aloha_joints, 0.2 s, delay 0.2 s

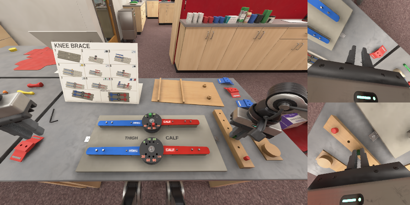R joints 72 86 -84 132 -100 81 -104, 301 -323 42, 0 0 -100, 49 87 0, 11. L joints 113 98 -98 137 -81 102 -116, 259 350 150, 0 0 -100, -39 92 0, 18. Torso joints 334. Base. Head 0 47. Camera 120 0 427, 68 0 -73, 0 -100 0
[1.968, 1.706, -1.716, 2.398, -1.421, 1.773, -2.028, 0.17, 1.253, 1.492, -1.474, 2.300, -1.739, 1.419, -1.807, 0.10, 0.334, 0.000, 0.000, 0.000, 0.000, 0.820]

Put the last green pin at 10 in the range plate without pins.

[1.968, 1.706, -1.716, 2.398, -1.421, 1.773, -2.028, 0.17, 1.325, 1.507, -1.390, 2.328, -1.630, 1.528, -1.814, 0.00, 0.334, 0.000, 0.000, 0.000, 0.000, 0.819]
